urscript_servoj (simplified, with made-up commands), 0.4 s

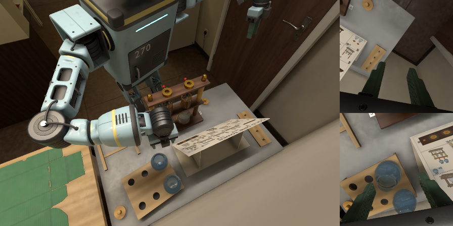R joints 91 53 -88 111 -99 86 -94, 428 -256 956, -1 0 -100, 47 88 -1, 74. L joints 105 75 -69 117 94 -103 42, 400 386 1160, 18 0 -98, 0 100 0, 38. Torso joints 496. Base. Camera 612 -408 1604, -36 37 -86, 72 69 0
right: servoj([1.5888, 0.9233, -1.5388, 1.9312, -1.7253, 1.4990, -1.6450])
right: rq_move(83)
left: servoj([1.8277, 1.3018, -1.2000, 2.0415, 1.6396, -1.7923, 0.7377])
left: rq_move(167)
set_torso([0.496])
set_base([0.000, 0.000, 0.0000])

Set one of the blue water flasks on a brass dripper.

right: servoj([1.5174, 0.9757, -1.5688, 1.8183, -1.7770, 1.3977, -1.9146])
set_base([0.000, 0.000, -0.0001])
